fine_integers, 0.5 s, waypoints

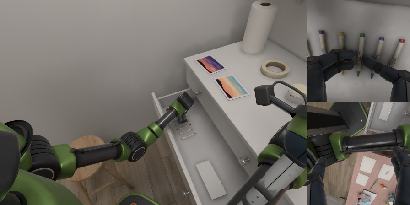R 256 -289 1066, -23 11 -97, 86 -44 -25, 126, tips 0 -75 146, 12 74 147, -12 74 147. L 688 66 478, -7 0 -100, 70 71 -5, 14, tips 0 15 129, 12 -15 131, -12 -15 131. Camera 117 -207 1361, 53 42 -74, 48 -87 -15
25568,-28862,106635,-24939,-15261,2045,12610,0,-7484,14559,1151,7361,14675,-1151,7361,14675,68777,6649,47816,-11684,-28460,402,1371,0,1545,12907,1151,-1535,13082,-1152,-1536,13081

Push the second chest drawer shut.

25587,-28865,106627,-24938,-15261,2046,12610,0,-7483,14560,1152,7361,14675,-1151,7361,14675,66622,6678,63310,-12291,-29854,543,1384,0,1540,12897,1152,-1548,13074,-1151,-1549,13074
